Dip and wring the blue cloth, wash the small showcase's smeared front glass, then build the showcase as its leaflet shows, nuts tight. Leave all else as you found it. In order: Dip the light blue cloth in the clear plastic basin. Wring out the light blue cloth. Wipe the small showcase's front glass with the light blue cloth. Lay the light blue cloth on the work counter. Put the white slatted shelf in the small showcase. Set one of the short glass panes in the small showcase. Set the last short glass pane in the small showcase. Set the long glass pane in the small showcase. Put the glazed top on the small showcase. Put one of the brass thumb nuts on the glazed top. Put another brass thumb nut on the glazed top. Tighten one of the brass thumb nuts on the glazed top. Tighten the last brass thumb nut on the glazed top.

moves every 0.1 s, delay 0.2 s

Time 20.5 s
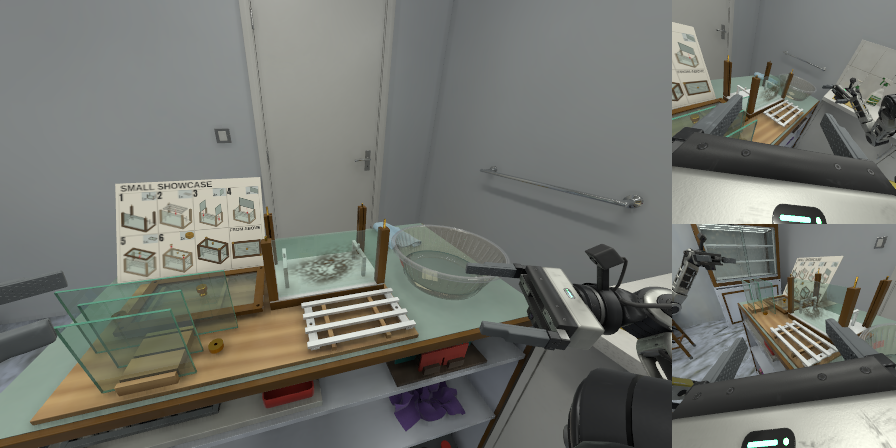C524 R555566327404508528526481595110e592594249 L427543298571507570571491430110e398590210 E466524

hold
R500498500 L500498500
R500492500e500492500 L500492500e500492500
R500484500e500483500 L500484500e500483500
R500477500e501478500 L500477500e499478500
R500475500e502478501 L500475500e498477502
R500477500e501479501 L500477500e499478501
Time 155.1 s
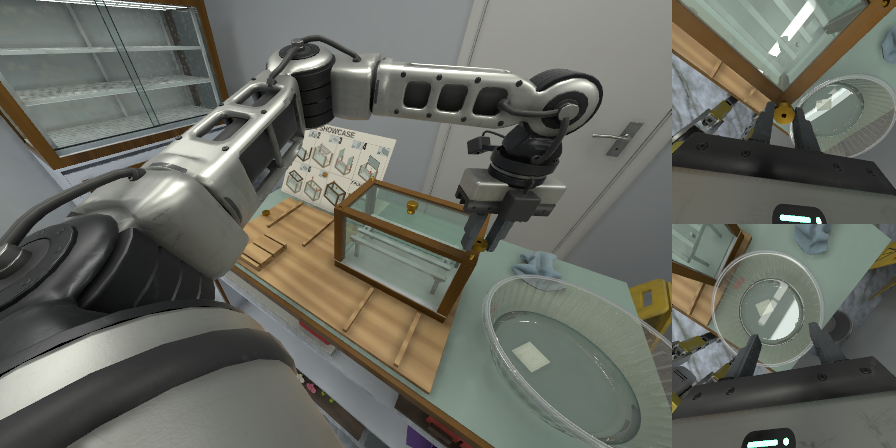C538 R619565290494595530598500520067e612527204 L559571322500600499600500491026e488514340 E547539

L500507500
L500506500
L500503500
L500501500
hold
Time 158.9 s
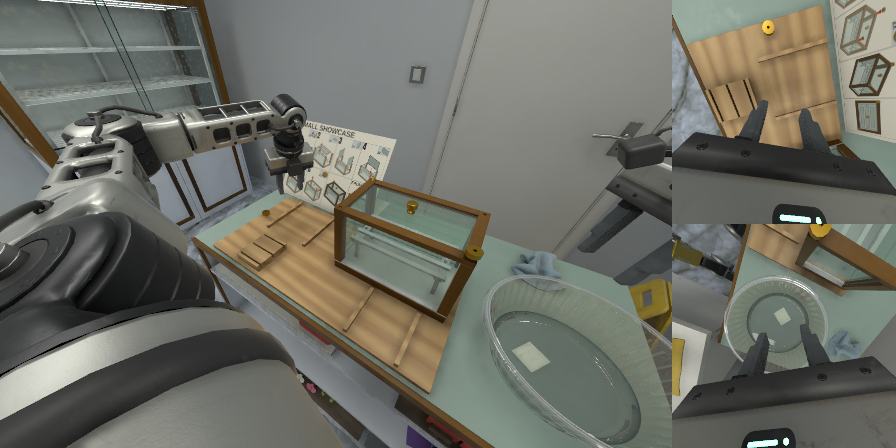C538 R589561305488599502492497600044e599523233 L465586396487596524589501547044e420533334 E547539

R488499507500482498500 L466533527503496501500
R487500507500482498500 L466532527503496501500
R487500507500481499500 L466532527503495501500
R487500507501481499500 L466532527503495501500
R487500508501482499500 L474525521502496501500
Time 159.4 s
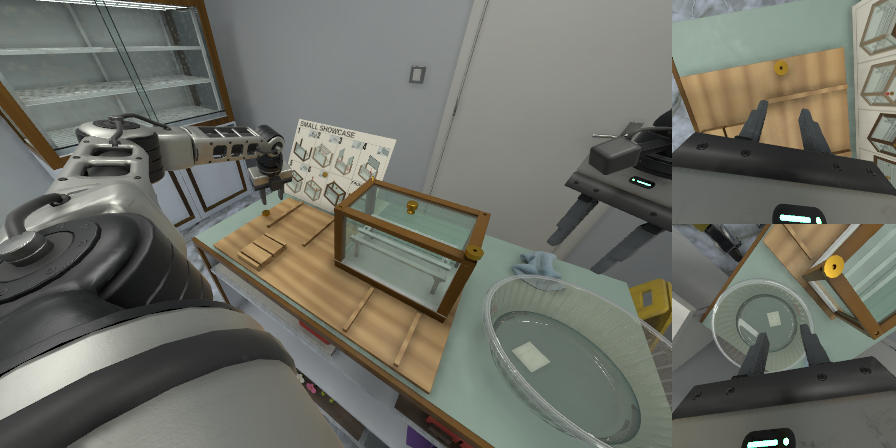C538 R582561308492600498458498591044e595522239 L446604411482595526584501554044e421535334 E547539

R487500508501482499500 L488512511
R487500507501481499500 L499503503501500500500
R487500507501481499500
R487501507501482499500
R487501508501482499500
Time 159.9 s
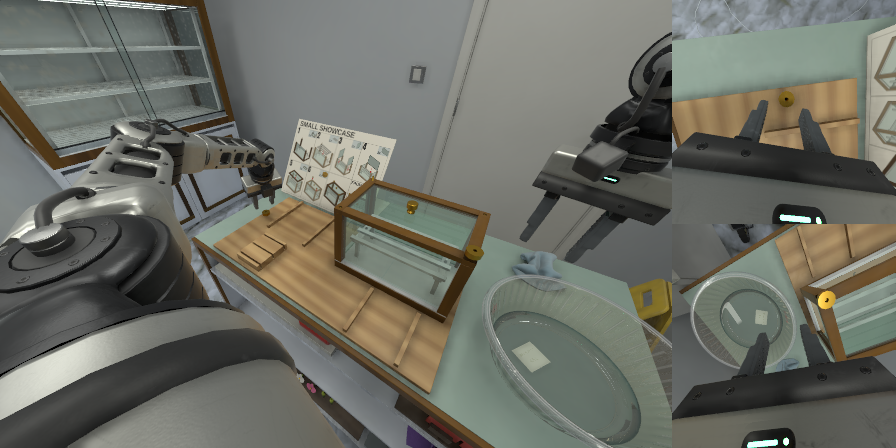C538 R575561312494600497429498570044e590521244 L437613418480594528582500558044e427536338 E547539

R487501508501481499500
R487500508502481499500
R487500508502482499500
R487500507501482499500
R487501507501481499500
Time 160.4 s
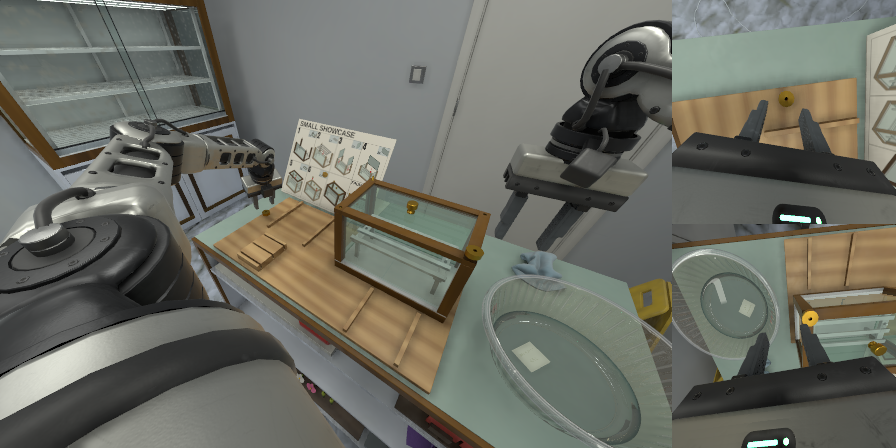C538 R568561317497600498409498542044e585521248 L437613418480594528582500558044e427536338 E547539

R487501508501481499500
R487500508501482499500
R487500508501482499500
R490500506501486499500
R495500503501493500500
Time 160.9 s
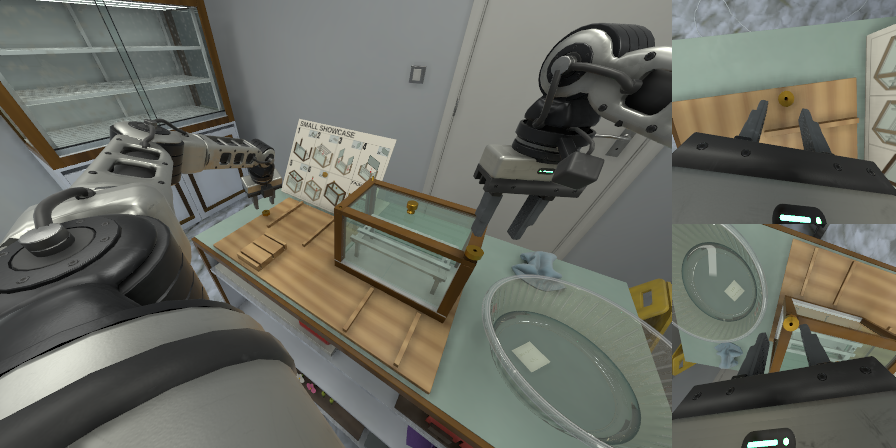C538 R561561321499600499400499508044e579521252 L437613418480594528582500558044e427536338 E547539

hold
R501500500500500500500
hold
L500500500
L500505502
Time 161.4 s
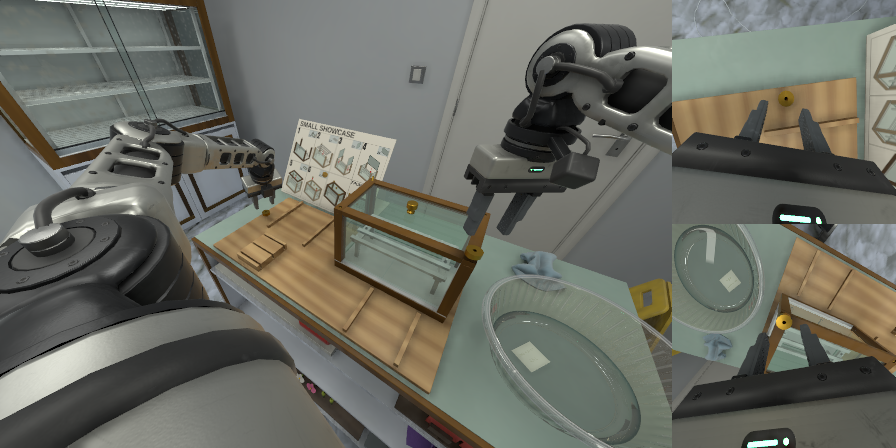C538 R559561322500600500400500498044e577521254 L437613418480594528582500558044e427536338 E547539

L499515506e513501507
L497522509
R500501500 L497520509
L497518506
L497515505
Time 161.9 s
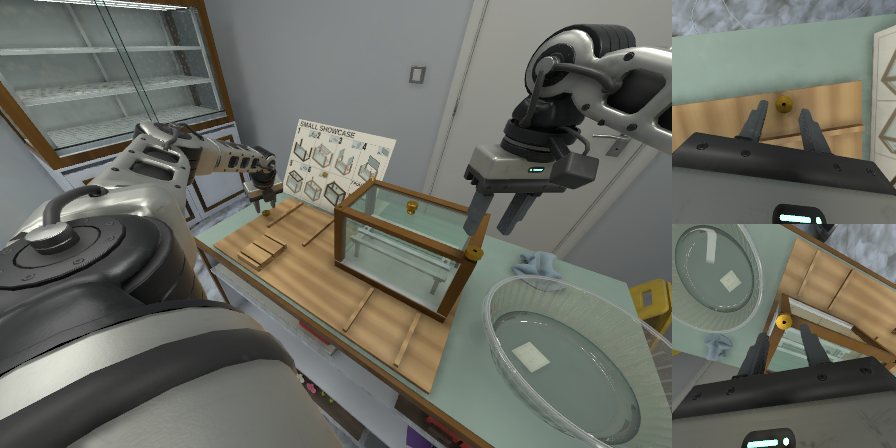C538 R559561322500600500400500498044e577521254 L436620420480594528582500558044e431538340 E547539

L497512503
hold
L500501501
hold
L501500500500500500460
